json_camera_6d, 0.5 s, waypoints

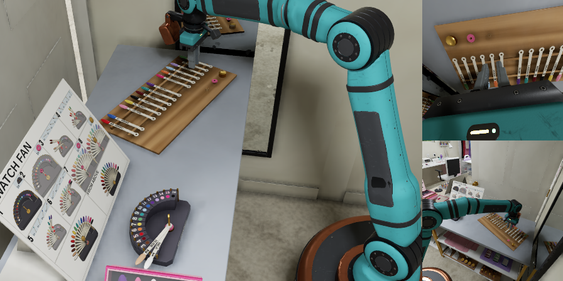R -57 -255 1603, -3 75 66, -41 59 -70, 18. Camera 1729, 3 -75 -66
{"arm": {"position": [-0.057, -0.255, 1.603], "rotation": [0.912, 0.291, -0.290, -0.410, 0.588, -0.698], "gripper": 0.018}}

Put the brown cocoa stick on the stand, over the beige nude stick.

{"arm": {"position": [-0.050, -0.298, 1.696], "rotation": [0.864, 0.354, -0.358, -0.502, 0.561, -0.658], "gripper": 0.018}}
